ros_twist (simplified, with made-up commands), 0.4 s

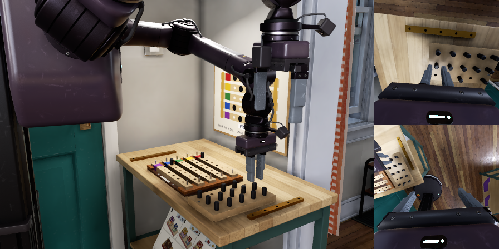R 399 -194 1131, 0 0 -100, 0 -100 0, 110. L 509 74 883, 0 0 -100, -97 -25 0, 23. Base. Camera 69 -727 1252, 28 93 -24, 96 -29 -1

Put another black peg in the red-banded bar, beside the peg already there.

right_twist: {linear: {x: 0.000, y: 0.000, z: 0.000}, angular: {x: 0.00, y: 0.00, z: 0.00}}
right_gripper: {position: 0.110}
left_twist: {linear: {x: -0.001, y: 0.004, z: -0.002}, angular: {x: 0.00, y: 0.00, z: 0.00}}
left_gripper: {position: 0.023}
cmd_vel: {linear: {x: 0.000, y: 0.000}, angular: {z: 0.000}}
